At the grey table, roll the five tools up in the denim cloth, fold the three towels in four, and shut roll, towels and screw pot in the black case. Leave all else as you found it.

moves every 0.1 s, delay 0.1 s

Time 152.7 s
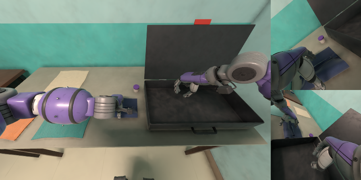C549 R558586319500600500436500577022t515528624i524565626m506565625r490540566e625534246 L479615313500600500500500400090t515506625i521401626m504401625r487401621e405555280 E500549

L497500496 B504496500
L497500497 B503497500
hold
hold
hold
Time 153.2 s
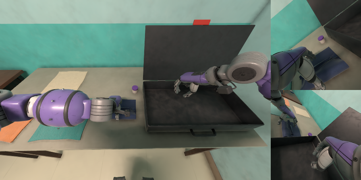C549 R558586319500600500436500577022t515528624i524565626m506565625r490540566e624534246 L478615311500600500500500400090t515506625i521401626m504401625r487401621e403555278 E500549

L500503498t500497500i500504500m500505500r500505500
L500507496r500506500
L501508496t500497500i500504500m500505500r500506500
L501508496t500497500i500504500m500504500
L500508497
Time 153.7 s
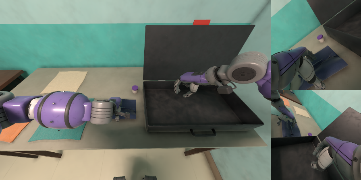C549 R558586319500600500436500577022t515528624i524565626m506565625r490540566e624534246 L478618310500600500500500400082t515502625i521405626m504406625r487406621e403556278 E500549

L500508499t500497500
L500508500t500500499i500500499
L500508500t500493500i500504500m500503500
L500507500t500501500i500499500m500501500r500501500
L500507500t499500500i500499500m500499500
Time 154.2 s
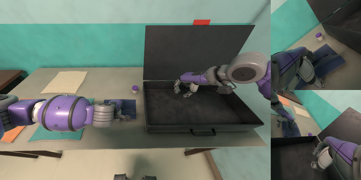C549 R558586319500600500436500577022t515528624i524565626m506565625r490540566e624534246 L478622309500600500500500400074t515498624i521409625m504409625r487407621e403559277 E500549

L500508500t500502500
L500507500
L500504500
hold
hold
